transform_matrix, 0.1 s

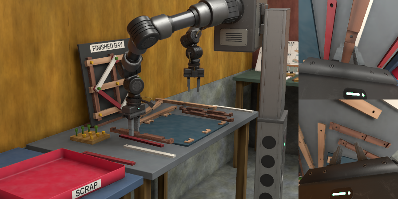R 360 -322 930, 0 0 -100, -93 -36 0, 40. L 422 389 866, 0 0 -100, 24 97 0, 29. Base. Camera -353 2195 1432, 35 -91 -21, -93 -36 0
right matrix: 0.361 -0.933 0.000 0.360 -0.933 -0.361 -0.001 -0.322 0.001 0.000 -1.000 0.930; gripper: 0.040
left matrix: -0.970 0.242 0.001 0.422 0.242 0.970 -0.001 0.389 -0.001 -0.001 -1.000 0.866; gripper: 0.029
base: 0.000 0.000 0.000

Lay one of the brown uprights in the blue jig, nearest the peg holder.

right matrix: 0.576 -0.817 0.000 0.360 -0.817 -0.576 -0.001 -0.321 0.001 0.000 -1.000 0.930
left matrix: -0.972 0.233 -0.002 0.415 0.233 0.972 -0.003 0.335 0.001 -0.004 -1.000 0.870; gripper: 0.000
